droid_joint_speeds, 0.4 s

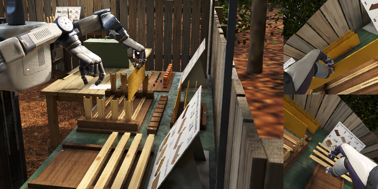R joints 99 45 -79 127 -110 88 -110, 471 -104 255, 0 -1 -100, 98 20 0, 29, tips 15 24 125, 24 69 126, 6 68 125, -10 40 66, -21 39 59. L joints 126 70 -117 131 64 -76 78, 490 291 228, 7 1 -100, -97 -24 -7, 0, tips 15 -40 124, 24 -52 125, 6 -53 125, -10 -40 60, -21 -38 54. Torso joints 683. Base. Camera 1124 -1193 603, -36 88 -30, 92 38 0

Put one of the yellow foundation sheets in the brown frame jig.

[0.03, -0.01, 0.02, -0.02, 0.04, 0.02, -0.01, 0.70, 0.000, 0.000, 0.000, 0.000, 0.000, 0.000, 0.000, 0.000, 0.000, 0.000, 0.000, 0.000, 0.000, 0.000, 0.000, -0.13, 0.01, -0.06, 0.04, -0.18, 0.07, 0.09, 1.00, 0.000, 0.000, 0.000, 0.000, 0.000, 0.000, 0.000, 0.000, 0.000, 0.000, 0.000, 0.000, 0.000, 0.000, 0.000, -0.014, 0.000, 0.000, 0.000]
